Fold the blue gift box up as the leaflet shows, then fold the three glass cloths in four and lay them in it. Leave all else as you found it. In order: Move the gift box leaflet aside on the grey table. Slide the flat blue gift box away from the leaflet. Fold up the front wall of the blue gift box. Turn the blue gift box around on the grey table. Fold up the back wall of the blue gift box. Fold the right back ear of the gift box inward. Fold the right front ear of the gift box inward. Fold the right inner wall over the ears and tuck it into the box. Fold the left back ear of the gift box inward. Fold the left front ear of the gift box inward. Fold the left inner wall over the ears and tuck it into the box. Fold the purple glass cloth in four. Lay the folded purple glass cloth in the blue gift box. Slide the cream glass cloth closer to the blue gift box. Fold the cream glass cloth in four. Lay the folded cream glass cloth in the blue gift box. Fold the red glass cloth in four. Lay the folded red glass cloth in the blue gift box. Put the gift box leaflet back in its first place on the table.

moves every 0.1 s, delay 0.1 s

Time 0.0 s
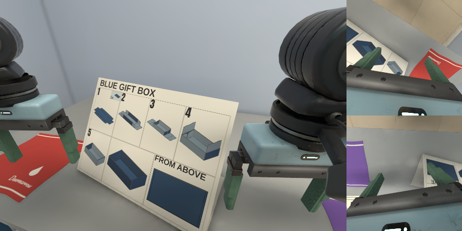C528 R533560288500600499400500504110e606520270 L432559313499600500400499504110e374522266 E502528

hold
E510504
E534513
E567526
E598539
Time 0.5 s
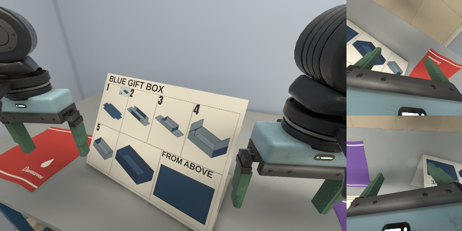C530 R538560285500600499401500511110e609519261 L439558318499600500401499511110e377522276 E506530

E617546
E619547
E604541
E573529
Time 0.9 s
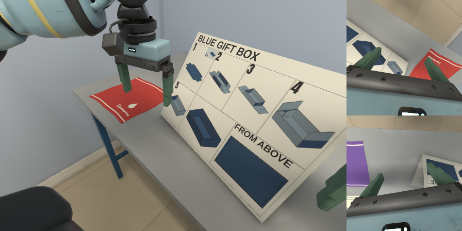C541 R559556261500600499417500556110e612515206 L487554335499600500417499556110e413517327 E534541

hold
hold
hold
hold
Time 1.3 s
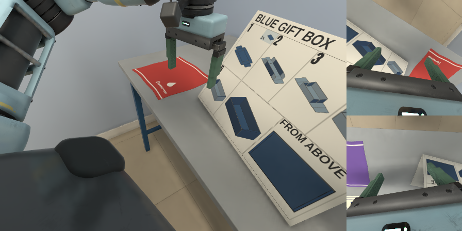C545 R564554249500600499430500571110e605514185 L507553336499600500430499571110e433516342 E545545

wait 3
E492503
E469511
E436522
E403532
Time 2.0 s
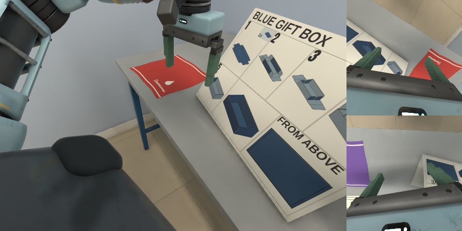C546 R564554251500600499427500568110e607513189 L504552336499600500427499568110e429516340 E543546

E382539
E377541
E390537
E418527
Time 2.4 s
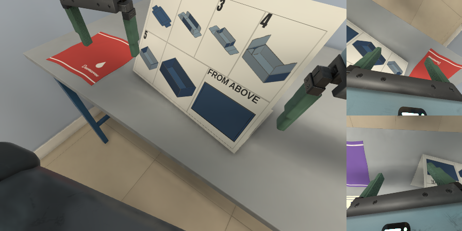C554 R547551281500600499404500529110e613510244 L456550330499600500404499529110e388513301 E516555

hold
hold
hold
hold
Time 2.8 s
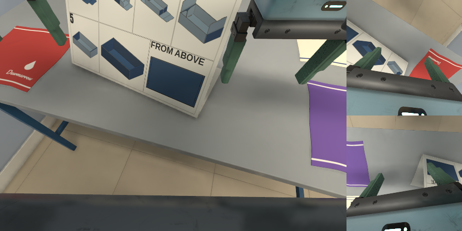C560 R532549295500600500400500501110e605509278 L431548317499600500400499501110e373511269 E500560

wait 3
E494499
E474492
E442481
E409469
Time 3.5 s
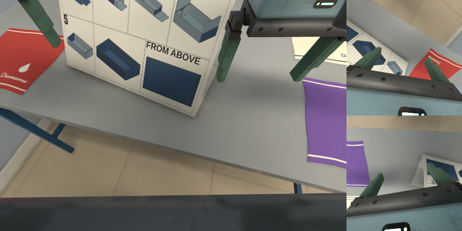C559 R530550296500600500400500498110e604509282 L428548314499600500400499498110e372511265 E498559

E385461
E376459
E385462
E411471
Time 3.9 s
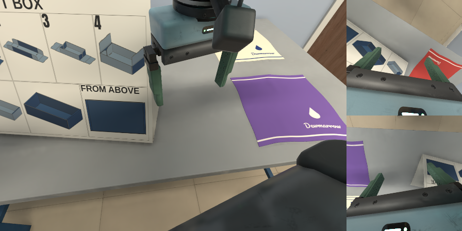C551 R500552302501600500411500455110e573512321 L400551275499600500411499455110e370514207 E473551

E447482
hold
hold
hold
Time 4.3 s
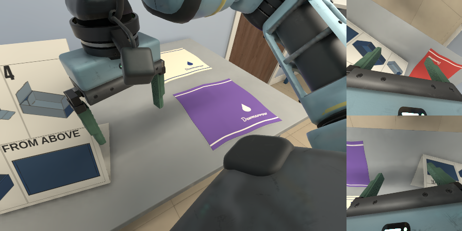C545 R478554299501600500428500430110e542513339 L391553243500600499428499430110e384516169 E455545

hold
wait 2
E497498
E479482
E449456
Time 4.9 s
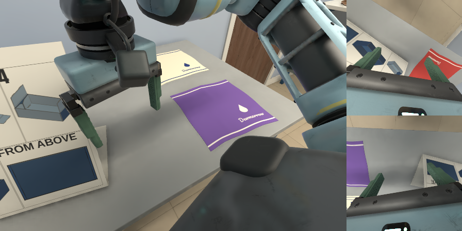C545 R477554299501600500429500429110e541514340 L391553241500600499429499429110e385516167 E455545

E417429
E396411
E394409
E412424
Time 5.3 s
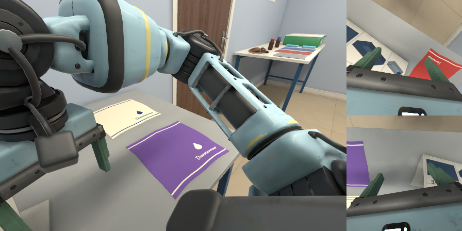C527 R455561286501600500458500409110e500520346 L393559203500600499458499409110e413522130 E435527

E444452
hold
hold
hold
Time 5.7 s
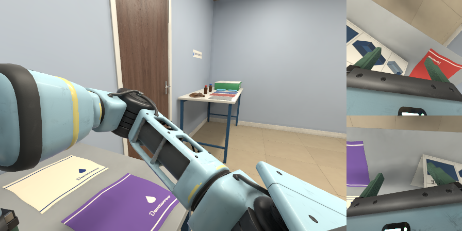C515 R442565274501600500481500402110e471525343 L403564178500600499481499402110e440527113 E420515

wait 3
E501500
E510500
E526500
E548500
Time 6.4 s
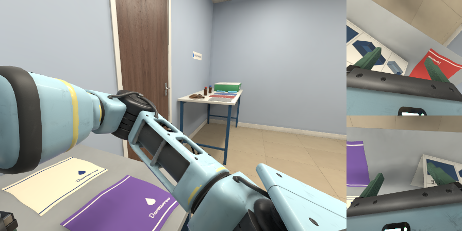C515 R443565275501600500480500402110e473525344 L402564179500600499480499402110e438527114 E421515

E572500
E595500
E616500
E635500
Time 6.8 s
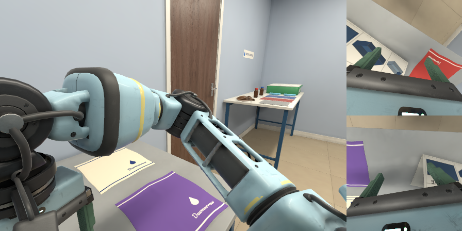C515 R460565289501600500450500413110e511525345 L391564211500600499450499413110e405527138 E440515

E651500
E664500
E674500
E680500
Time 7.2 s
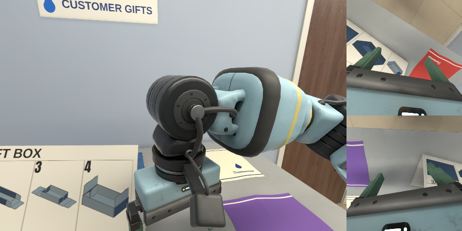C515 R505565298501600500407500463110e580525311 L403564279499600500407499463110e369527213 E478515

E682500
E679500
E674500
E664500
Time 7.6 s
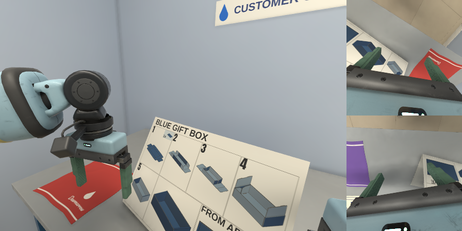C515 R553565270500600499408500540110e614525226 L468564330499600500408499540110e396527308 E523515

E652500
E635500
E617500
E596500
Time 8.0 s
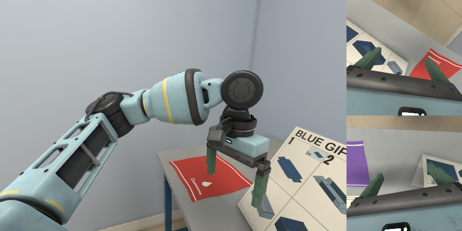C515 R567565226500600499452500588110e588525154 L536564326499600501452499588110e466527352 E561515

E572500
E548500
hold
hold
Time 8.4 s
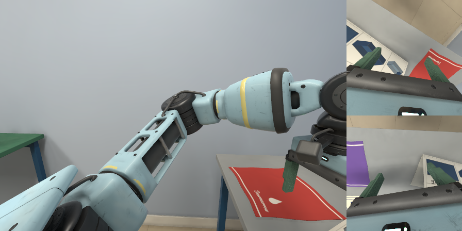C515 R563565205500600499481500598110e561525129 L564564309500600501481499598110e506527355 E579515

hold
hold
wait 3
R500499500 L500499500
R500496500e503504502 L500496500e502503500
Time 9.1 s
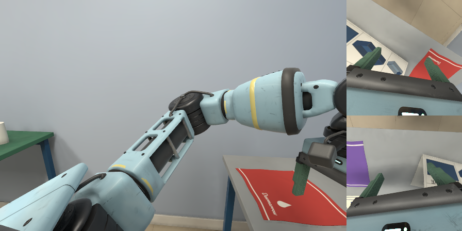C515 R562565203500600499484500599110e559525128 L566564307500600501484499599110e509527355 E580515

R499491500e505506503 L500490500e504503501
R500487500e505502504 L500486500e504499500
R500482500e503496504 L500482500e503494499
R499479500e503494505 L499479501e503492498
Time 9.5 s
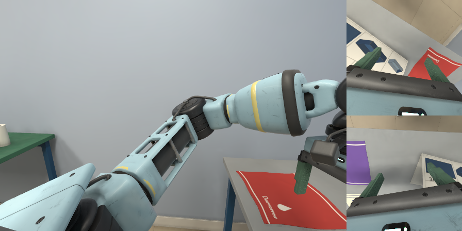C515 R564565203500600500484500599110e562530129 L567563307500600501484499599110e511532355 E580515

R500476500500500499500e502491505 L500476501500500499500e503490498
R500476500e501488504 L500476500e503487498
R500477500e500486503 L500478500e502485497
R500481500e500487503 L500481500e502485497
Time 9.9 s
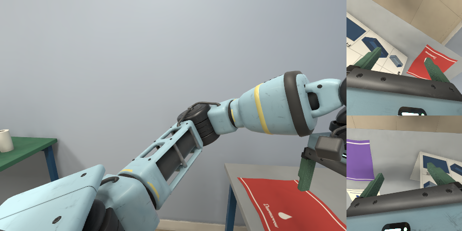C515 R566563204501600500484500599110e565535131 L570562308501600501484500599110e515536355 E580515

R500480500e500486503 L500479500e502485497
R500478500e499484503 L500478500e502483497
R500478500e499484503 L500478500e501483497
R500482500e499486502 L500482500e501486498
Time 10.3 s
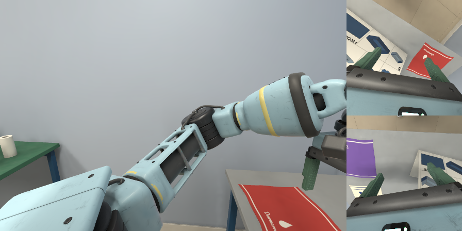C515 R568563204501600500484500599110e567538133 L572561308501600501484500599110e518539354 E580515

R500481500e499485502 L500481500e501485498
R500478500e498483502 L500478500e500482498
R500479500e498483502 L500478500e501483497
R500481500e498484502 L499481500e500484498
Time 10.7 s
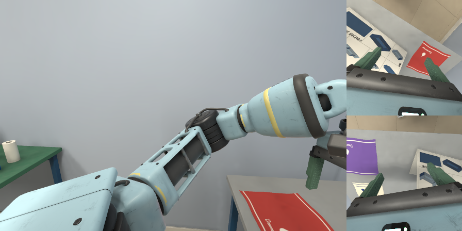C515 R571563205501600500484500599110e569540134 L574561308501600501484500599110e521540353 E580515

R500479500e498482501 L500479500e499482498
R500478500e497481501 L500478500e499481498
R499478500500500499500e496481501 L500478500e498481497
R499477500e496480501 L500478500e498480496
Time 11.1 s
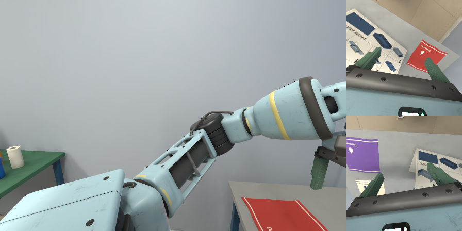C515 R574564205501600500484500599110e571543136 L578562309501600501484500599110e524543353 E580515

R500478500e495480501 L500478500500500499500e497479497
R500480500e494481501 L499479500e496480497
R500479500e493480500 L499478500e496478496
R500478500e492479501 L500478500e496477495
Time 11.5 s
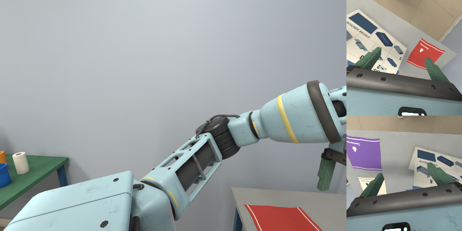C515 R579565206501600500484501599110e575545137 L583564310502600501484500599110e528545352 E580515

R500481500e492481501 L500481500e496479494
R500483500e491483501 L500484500e496482493
R501487500500500501500e489484500 L501488500500500501500e494483493
R501493500e491489500 L501494500e495486494
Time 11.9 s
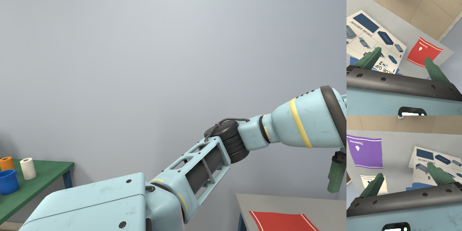C515 R587568208501600500483501599110e579548139 L591567311501600501484500599110e535547351 E580515

R501499500500500501500e496498501 L502500500500500501500e498495496
R501503500 L502504500
hold
R500497500
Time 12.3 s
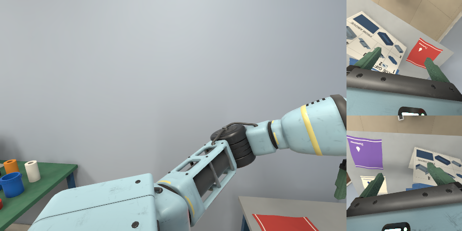C515 R592572208499600500483500599110e580550140 L596571312499600501484499599110e537548350 E580515

hold
hold
E494501
E476505
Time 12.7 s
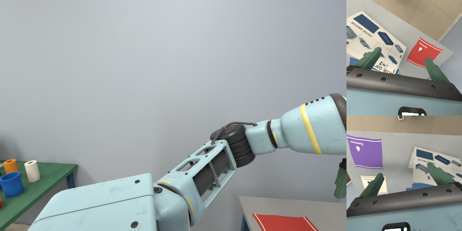C515 R592572208500600500483500599110e581550140 L595570312500600501484499599110e537548350 E580515

E449513
E417521
E387528
E364534
